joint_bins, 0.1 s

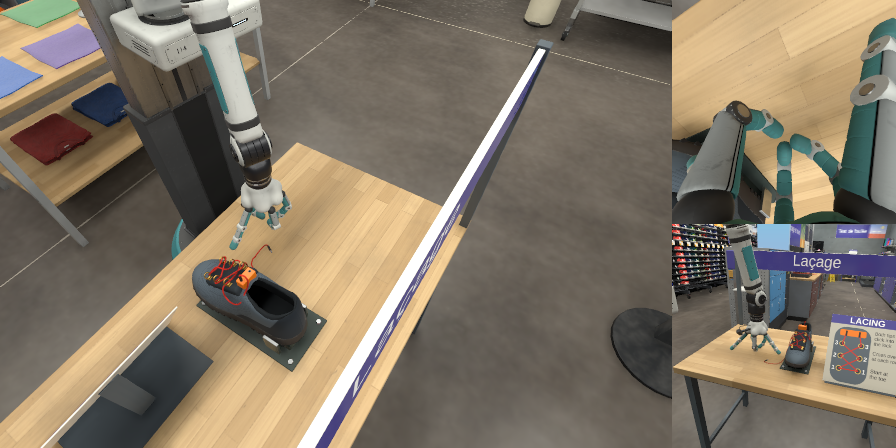R joints 18 54 109 1 18 -38, 501 -139 74, -1 1 -100, 94 33 -1, 14, tips 0 -15 132, 113 -37 129, 9 12 133, -8 12 132, -110 -36 132. Torso joints 859. Base. Camera 1028 -482 849, -39 46 -80, 76 65 0

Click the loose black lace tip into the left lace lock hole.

127 129 126 126 130 116 23 128 128 128 128 128 128 128 128 128 128 128 128 128 128 128 128 128 128 128
